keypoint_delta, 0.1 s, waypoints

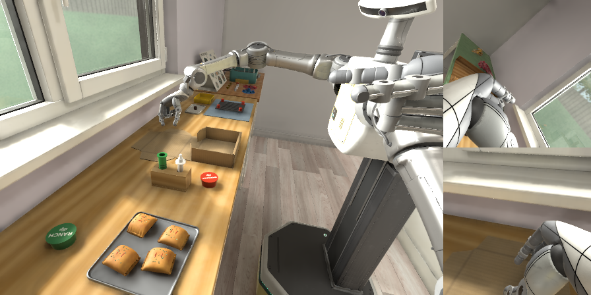R -198 387 895, 1 85 -53, -96 17 24, 22, tips 14 24 134, 16 78 135, 7 47 80, -11 44 71. L 142 43 243, -96 7 26, 26 -1 96, 73, tips 9 10 133, 17 -111 135, 6 -47 81, -11 -43 72. Base. Camera 468, 4 48 88, 100 -7 0

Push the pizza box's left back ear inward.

R491510500508502506500504507t500500500i500499500m500500499r500500500 L500500501502499504499499495t500500500i500498500m500500500r499500500 B500500500
